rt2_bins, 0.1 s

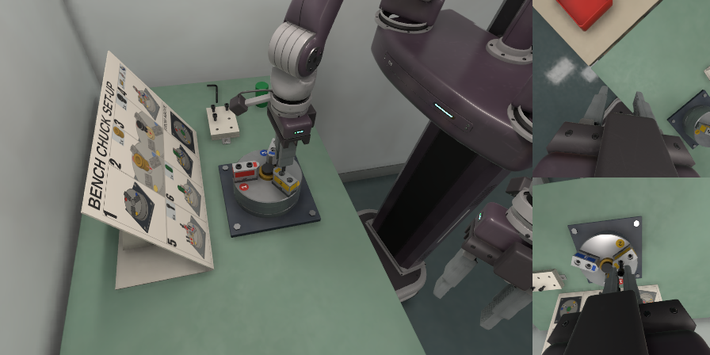R 425 -10 167, 0 1 -100, 8 100 1, 12. L 337 348 229, 31 17 -94, 49 -87 1, 48. Base. Camera 633 372 624, -26 -58 -77, -93 37 4

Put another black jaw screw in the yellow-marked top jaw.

0 128 127 126 128 128 128 255 128 128 128 128 128 128 125 128 128 128
